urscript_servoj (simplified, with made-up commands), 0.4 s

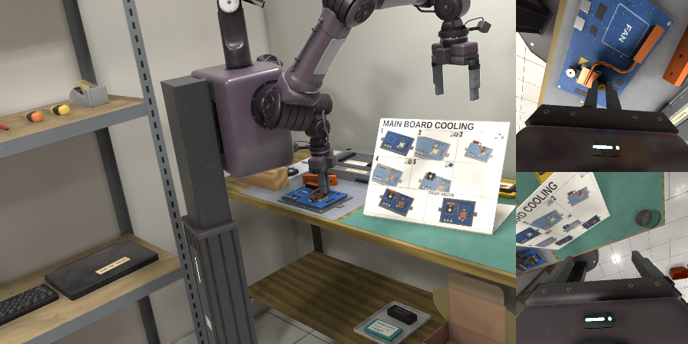R joints -19 146 24 91 -81 52 117, 471 -350 390, 0 0 -100, 0 -100 0, 110. L joints 93 40 -114 125 -70 -11 120, 337 136 43, 0 0 -100, 79 61 0, 14. Torso joints 724. Base. Camera -500 -1446 717, 34 89 -31, 90 -40 -15
right: servoj([-0.3241, 2.5509, 0.4194, 1.5898, -1.4219, 0.9036, 2.0464])
right: rq_move(0)
left: servoj([1.6172, 0.7045, -1.9948, 2.1837, -1.2191, -0.1971, 2.0981])
left: rq_move(223)
set_torso([0.724])
set_base([0.000, 0.000, 0.0000])

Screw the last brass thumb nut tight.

right: servoj([-0.3253, 2.5494, 0.4205, 1.5914, -1.4202, 0.9018, 2.0486])
left: servoj([1.6803, 0.6764, -2.0661, 2.1865, -1.1698, -0.1733, 1.1805])
left: rq_move(232)
set_base([0.000, 0.000, 0.0002])
